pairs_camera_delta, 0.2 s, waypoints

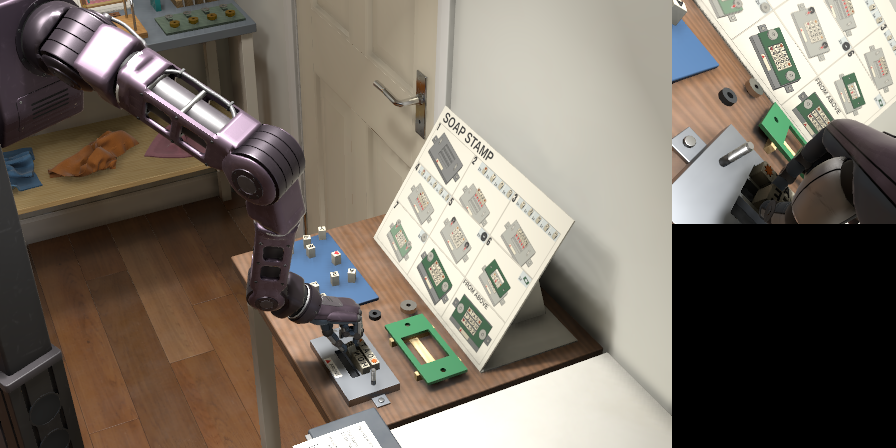R 23 199 1638, 28 84 47, 89 -41 21, 4, tips 13 27 104, 14 49 105, 6 38 53, -9 35 47, -18 35 43. Base. Camera 1140, -3 -82 -57

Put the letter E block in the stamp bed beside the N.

position x=+2 y=+0 z=+1 rotation rx=-1.4 ry=-1.9 rz=+3.6 grip=-4 thumb thumb_x=+0 thumb_y=+12 thumb_z=-3 index index_x=+2 index_y=-12 index_z=-5 middle middle_x=+0 middle_y=+0 middle_z=+0 ring ring_x=+0 ring_y=+0 ring_z=+0 little little_x=+0 little_y=+0 little_z=+0 | base forward=+0 left=+0 turn_left=+0.0
